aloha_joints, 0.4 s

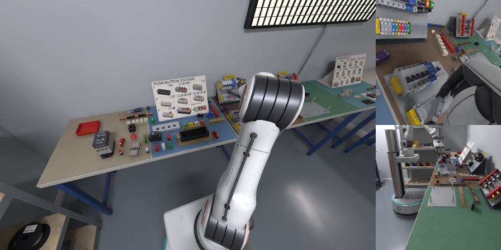R joints 40 21 101 -39 32 39, 545 -452 983, -1 0 -100, 45 -89 -1, 32, tips 21 31 177, 21 103 178, 9 64 89, -14 61 79, -31 60 72. Torso joints 518. Base. Head -19 45. Camera 18 128 1588, 67 -23 -71, -32 -95 0
[0.698, 0.360, 1.760, -0.684, 0.559, 0.675, 0.23, 0.021, 0.031, 0.177, 0.021, 0.103, 0.178, 0.009, 0.064, 0.089, -0.014, 0.061, 0.079, -0.031, 0.060, 0.072, 0.518, 0.000, 0.000, 0.000, -0.329, 0.784]

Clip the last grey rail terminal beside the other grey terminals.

[0.790, 0.372, 1.744, -0.150, 0.432, -0.049, 0.12, 0.022, 0.042, 0.175, 0.022, 0.091, 0.176, 0.009, 0.064, 0.089, -0.014, 0.061, 0.079, -0.031, 0.060, 0.072, 0.518, 0.000, 0.000, 0.000, -0.327, 0.784]
